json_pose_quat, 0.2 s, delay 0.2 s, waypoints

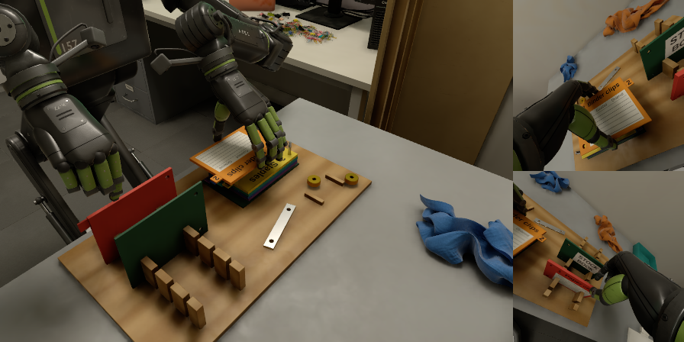R 437 -201 945, 0 1 -100, 100 1 0, 7, tips 15 31 125, 15 62 126, 6 44 74, -10 40 66, -21 39 59. L 467 46 887, 0 -1 -100, -100 2 0, 96, tips 18 14 122, 22 -102 124, 3 -101 124, -13 -114 118, -28 -111 97. Base. Camera 870 -370 1314, -51 58 -64, 75 66 -1
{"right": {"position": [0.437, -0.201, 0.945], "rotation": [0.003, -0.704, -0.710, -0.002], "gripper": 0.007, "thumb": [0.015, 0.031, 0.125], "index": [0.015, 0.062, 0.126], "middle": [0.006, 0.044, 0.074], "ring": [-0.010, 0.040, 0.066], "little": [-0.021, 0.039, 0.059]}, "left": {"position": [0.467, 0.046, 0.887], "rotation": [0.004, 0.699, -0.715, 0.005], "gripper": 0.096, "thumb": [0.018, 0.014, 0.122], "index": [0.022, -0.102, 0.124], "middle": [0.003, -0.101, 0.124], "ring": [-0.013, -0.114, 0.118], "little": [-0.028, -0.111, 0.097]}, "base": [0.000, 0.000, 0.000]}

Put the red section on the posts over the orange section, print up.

{"right": {"position": [0.437, -0.201, 0.935], "thumb": [0.016, 0.031, 0.125], "middle": [0.006, 0.043, 0.073]}, "left": {"position": [0.465, 0.071, 0.887], "gripper": 0.086, "thumb": [0.017, 0.002, 0.125], "index": [0.022, -0.094, 0.125], "middle": [0.004, -0.094, 0.124], "little": [-0.028, -0.112, 0.097]}, "base": [0.000, 0.000, -0.001]}
